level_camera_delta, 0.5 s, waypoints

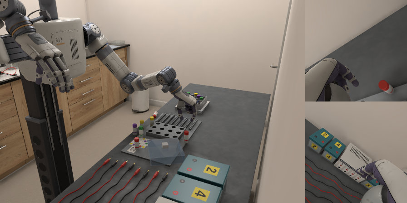R -276 209 652, 0 100 0, 89 0 -45, 96, tips 15 -12 123, 21 106 124, 4 106 125, -13 107 122, -28 104 102. L 154 520 1049, 0 100 0, -96 0 27, 18, tips 15 -24 124, 15 -70 125, 7 -43 74, -10 -40 66, -22 -39 59. Base. Camera 632, -1 38 92, 100 1 0

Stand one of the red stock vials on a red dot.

R500500500500500500500 L493516456500503500501t500500500i500501500m500499499r500500500l500500500 B500500500
